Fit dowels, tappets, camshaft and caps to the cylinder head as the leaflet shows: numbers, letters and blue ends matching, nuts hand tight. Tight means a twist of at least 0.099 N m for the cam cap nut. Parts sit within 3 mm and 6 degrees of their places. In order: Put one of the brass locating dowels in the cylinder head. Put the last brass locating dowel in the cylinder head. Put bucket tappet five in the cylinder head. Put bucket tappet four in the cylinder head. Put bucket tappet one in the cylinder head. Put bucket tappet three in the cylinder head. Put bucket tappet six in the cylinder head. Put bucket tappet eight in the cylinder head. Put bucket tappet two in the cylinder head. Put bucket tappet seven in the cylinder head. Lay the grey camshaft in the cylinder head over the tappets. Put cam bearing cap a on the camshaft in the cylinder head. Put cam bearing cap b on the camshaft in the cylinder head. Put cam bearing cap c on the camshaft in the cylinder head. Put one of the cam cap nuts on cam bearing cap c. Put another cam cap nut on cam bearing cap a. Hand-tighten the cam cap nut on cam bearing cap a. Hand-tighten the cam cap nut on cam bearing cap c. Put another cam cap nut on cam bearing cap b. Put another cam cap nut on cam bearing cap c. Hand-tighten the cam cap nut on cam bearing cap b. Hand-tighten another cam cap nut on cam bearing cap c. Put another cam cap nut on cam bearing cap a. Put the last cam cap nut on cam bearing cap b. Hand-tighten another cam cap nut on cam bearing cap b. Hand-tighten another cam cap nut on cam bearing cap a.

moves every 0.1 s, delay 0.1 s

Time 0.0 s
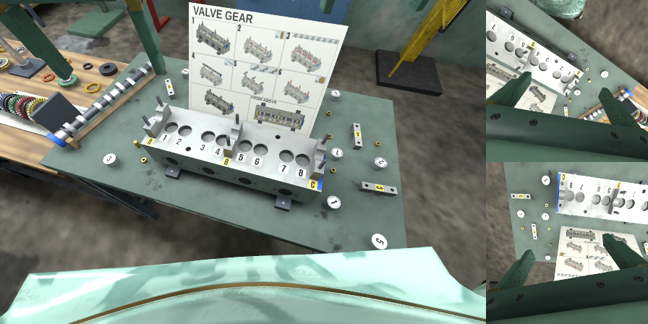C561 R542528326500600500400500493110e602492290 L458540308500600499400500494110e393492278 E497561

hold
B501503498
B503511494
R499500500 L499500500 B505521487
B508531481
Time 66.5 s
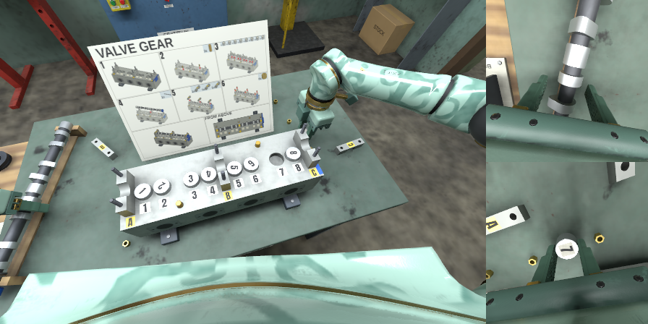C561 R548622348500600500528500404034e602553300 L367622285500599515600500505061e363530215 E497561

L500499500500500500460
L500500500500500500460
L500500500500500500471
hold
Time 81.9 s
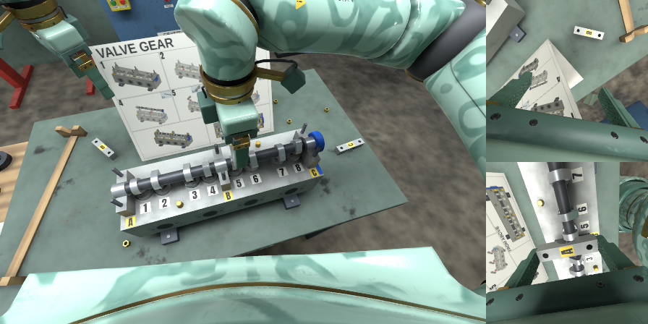C561 R496575305500600501528501404089e566534315 L415576345501600498422502562108e381529282 E497561

L495507508
L499502501501499501500
hold
L500500500
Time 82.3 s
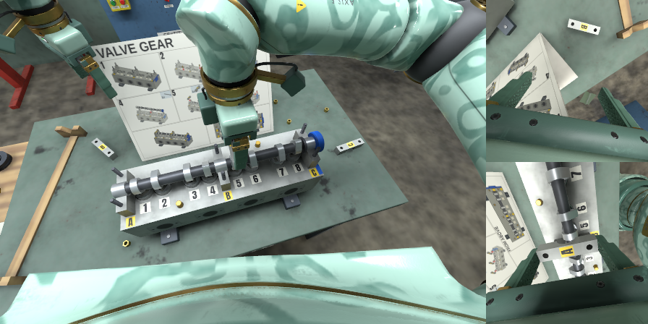C561 R496576305499600501527501404089e567534315 L413579349500600499420501561108e383531284 E497561

hold
hold
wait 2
R501500500 L501499501
hold
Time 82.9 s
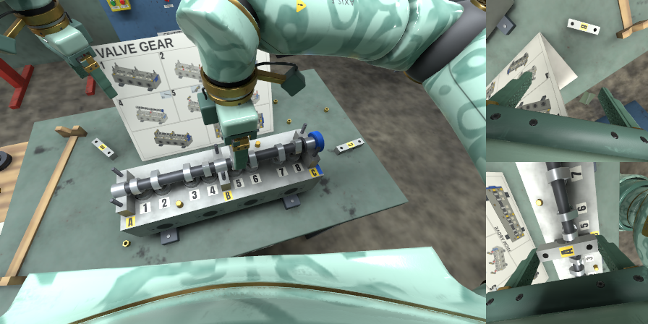C561 R496576305499600501527501404089e567534315 L413579349500600499420501560108e383531284 E497561

R500500500
hold
hold
B499501499
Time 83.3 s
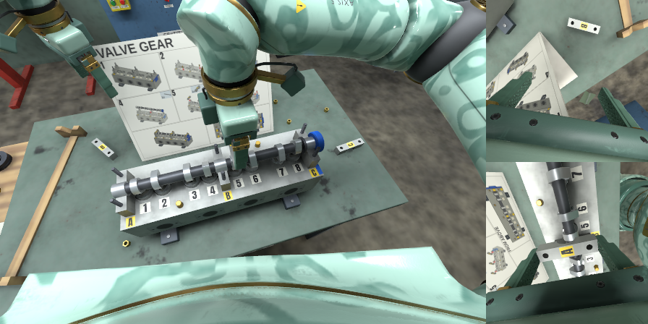C561 R496576305499600501527501404089e567535315 L413579349500600499420501560108e383531284 E497561

B496506499
B490515500
R498499498500500499500 B484524501
B480530501
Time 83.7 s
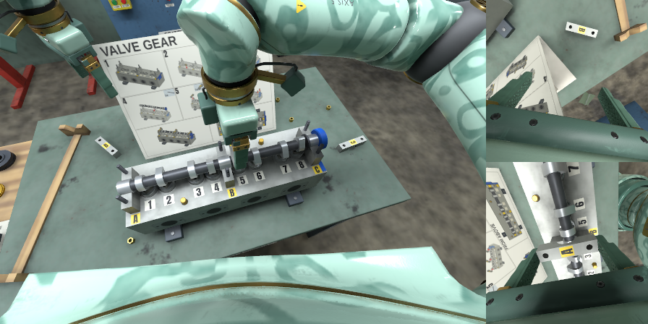C561 R495576305499600500527501404089e567535316 L413579349500600499420500560108e384531285 E497561

B478532501
R501499500 B480530500
B483524500
B488516500
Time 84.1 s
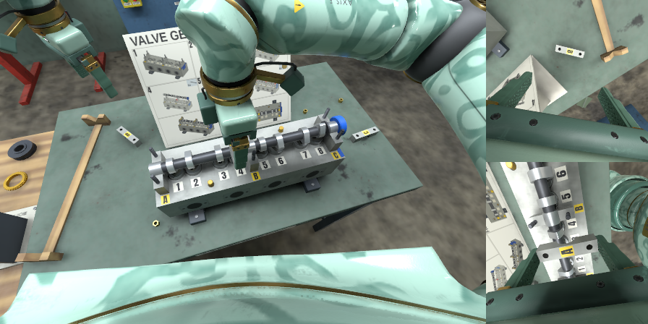C561 R496576306500600501527501404089e568534317 L413579349500600500420501560108e385531285 E497561

B495508500
L503499501500500500500
L502500501
hold
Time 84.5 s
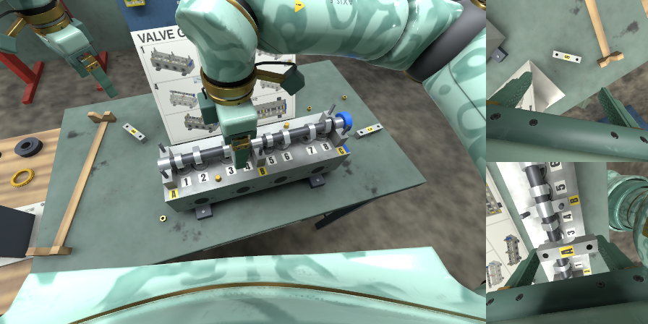C561 R496576306500600500527500404089e566534315 L414579349501600500420501560108e383531284 E497561

hold
hold
hold
R483496498 L500517500
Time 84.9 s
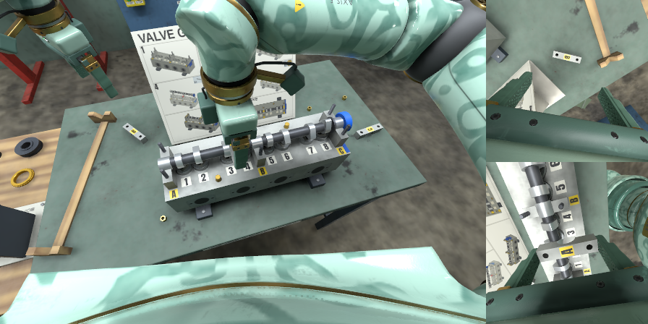C561 R496576306500600500527501404089e566534315 L414579349501600500420501560108e383531284 E497561

R464493496 L500535499
R452493496 L498546499
R450496496 L498548499
R451499495 L500548499
